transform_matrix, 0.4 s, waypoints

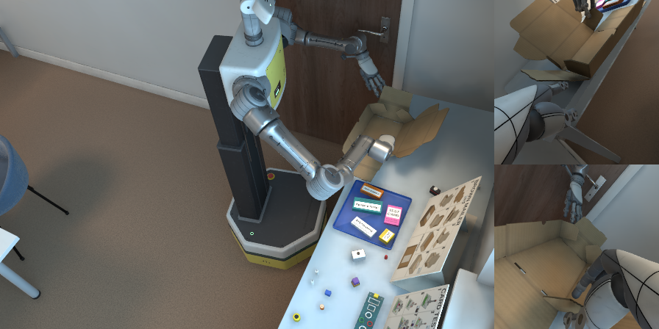R 555 26 849, 7 16 -98, 7 98 16, 12, tips 15 29 133, 17 69 135, 7 47 80, -11 43 71. L 412 451 823, -5 4 -100, -77 63 7, 58, tips 26 -88 116, 37 -156 103, 6 -170 105, -25 -159 103. Base. Camera 620 -1324 2587, -29 54 -79, 94 29 -15
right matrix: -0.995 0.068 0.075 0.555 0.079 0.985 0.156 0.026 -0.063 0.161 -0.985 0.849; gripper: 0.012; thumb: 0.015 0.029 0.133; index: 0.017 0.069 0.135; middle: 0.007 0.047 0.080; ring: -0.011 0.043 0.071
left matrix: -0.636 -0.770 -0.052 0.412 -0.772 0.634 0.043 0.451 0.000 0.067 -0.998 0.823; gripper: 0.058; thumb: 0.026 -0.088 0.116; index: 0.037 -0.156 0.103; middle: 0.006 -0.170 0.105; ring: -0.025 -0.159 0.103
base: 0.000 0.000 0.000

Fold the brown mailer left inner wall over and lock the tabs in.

right gripper: 0.005; thumb: 0.015 0.035 0.134; index: 0.017 0.063 0.135; middle: 0.006 0.047 0.080; ring: -0.011 0.043 0.072
left matrix: -0.636 -0.770 -0.052 0.412 -0.772 0.634 0.043 0.451 0.000 0.067 -0.998 0.822; thumb: 0.027 -0.088 0.116; index: 0.037 -0.158 0.100; ring: -0.025 -0.160 0.101
